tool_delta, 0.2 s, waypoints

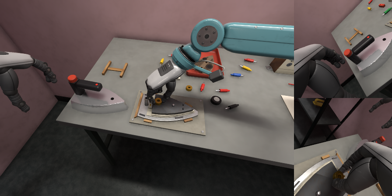R 38 351 280, 1 100 1, -98 1 -19, 7, tips 16 32 124, 15 63 125, 7 45 63. L -279 265 239, 0 100 0, -19 0 -98, 84, tips 15 3 124, 24 -96 125, 7 -97 125. Base. Camera 1203, 0 77 63, 100 0 0

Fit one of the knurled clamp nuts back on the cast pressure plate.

R499499501500500544493t501515495i503483494m500500500 L500500500500500500501t500501500i500500500m500500500 B500500500
